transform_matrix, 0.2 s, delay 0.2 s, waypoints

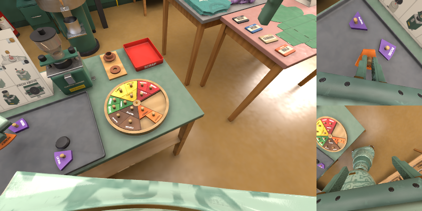R 361 -197 1285, 0 0 -100, 0 -100 0, 110. L 259 587 893, 12 50 -86, 94 -34 -7, 13. Base. Camera 121 5 1398, 53 4 -85, 8 -100 0
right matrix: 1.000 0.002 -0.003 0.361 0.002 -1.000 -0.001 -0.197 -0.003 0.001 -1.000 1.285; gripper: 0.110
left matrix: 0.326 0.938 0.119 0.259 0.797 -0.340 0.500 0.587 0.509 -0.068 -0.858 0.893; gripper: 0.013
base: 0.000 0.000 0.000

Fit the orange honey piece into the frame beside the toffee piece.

right matrix: 1.000 0.001 -0.001 0.361 0.001 -1.000 0.000 -0.197 -0.001 0.000 -1.000 1.285
left matrix: 0.500 0.865 0.051 0.292 0.842 -0.498 0.208 0.458 0.205 -0.061 -0.977 0.892; gripper: 0.000
